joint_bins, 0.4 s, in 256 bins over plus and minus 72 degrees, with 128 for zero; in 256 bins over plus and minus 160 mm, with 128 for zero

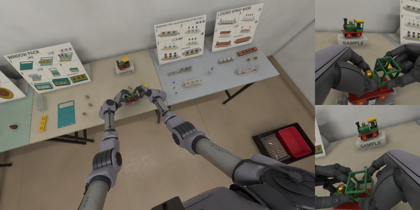R joints 30 -11 44 40 -31 8, 646 -12 69, 11 78 -61, 97 -21 -9, 20, tips 10 22 124, 22 68 125, 5 45 63, -12 42 56, -28 40 51. L joints 32 -7 43 48 -40 -17, 634 36 67, 0 -68 -73, -100 7 -6, 31, tips 31 -42 123, 23 -70 127, 5 -106 125, -16 -106 122, -40 -102 103. Torso joints 595. Base. Camera 213 -19 882, 34 -13 -93, -36 -93 0

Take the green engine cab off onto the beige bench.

127 128 129 128 127 128 12 128 128 128 128 128 128 128 128 128 128 128 128 128 128 128 128 128 128 128 128 128 43 128 128 128 128 128 128 128 128 128 128 128 128 128 128 128 128 128 128 128
